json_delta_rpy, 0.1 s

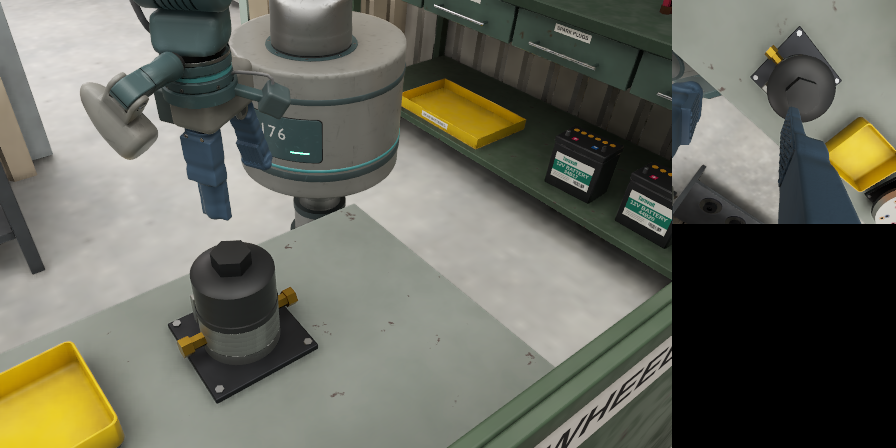R 576 125 193, -2 0 -100, 100 -5 -2, 74. Base. Camera 999 423 567, -73 -28 -62, -36 93 1

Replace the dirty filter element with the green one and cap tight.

{"arm": {"position": {"x": 10.5, "y": 0.7, "z": -0.3}, "rotation": {"roll": -0.1, "pitch": 0.0, "yaw": -7.6}, "grip": 0.78}}
